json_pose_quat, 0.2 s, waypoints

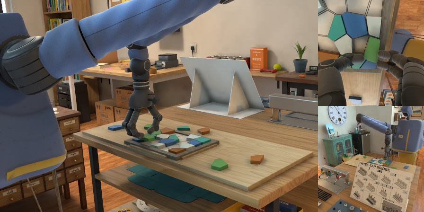R 497 -95 895, -2 0 -100, -99 -10 2, 32, tips 0 -29 159, 15 26 160, -15 26 160. Camera -273 -1322 1341, 55 80 -23, 81 -58 -6
{"arm": {"position": [0.497, -0.095, 0.895], "rotation": [0.005, 0.743, -0.669, -0.005], "gripper": 0.032, "thumb": [0.000, -0.029, 0.159], "index": [0.015, 0.026, 0.160], "middle": [-0.015, 0.026, 0.160]}}

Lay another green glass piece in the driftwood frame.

{"arm": {"position": [0.497, -0.095, 0.893], "rotation": [0.006, 0.744, -0.668, -0.005], "gripper": 0.017, "thumb": [0.000, -0.020, 0.155], "index": [0.015, 0.019, 0.157], "middle": [-0.015, 0.019, 0.157]}}
